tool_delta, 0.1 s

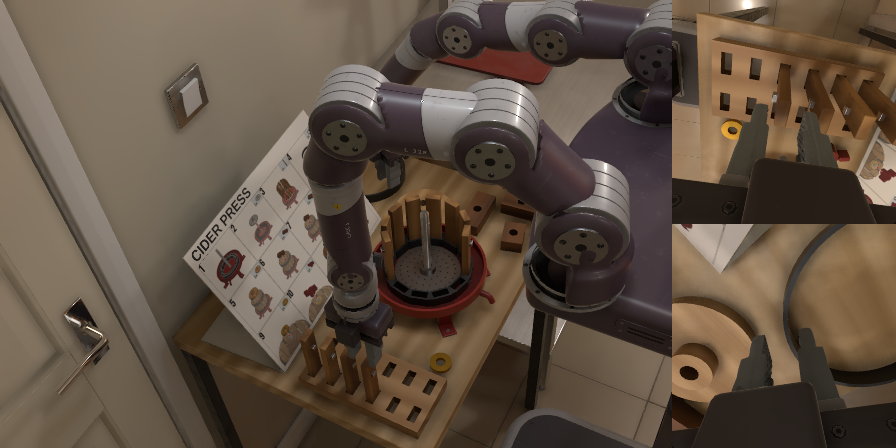R -26 1161 1243, 0 100 -1, -57 0 82, 25. L -81 1056 723, 0 100 0, -86 0 51, 28. Base. Camera 1219, -9 72 69, 99 12 0

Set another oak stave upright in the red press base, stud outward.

R500500500 L499499500500500500500 B500500500
